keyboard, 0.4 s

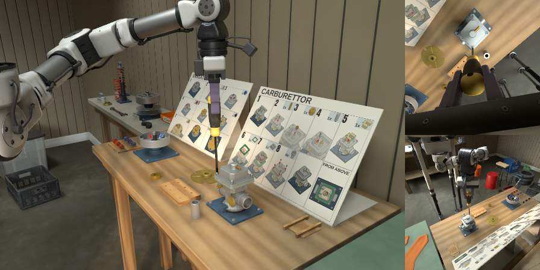R 25 184 768, 1 100 1, 0 1 -100, 31. Base. Camera 462, -1 32 95, 100 3 0

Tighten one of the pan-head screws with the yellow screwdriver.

> w1 e48 x9
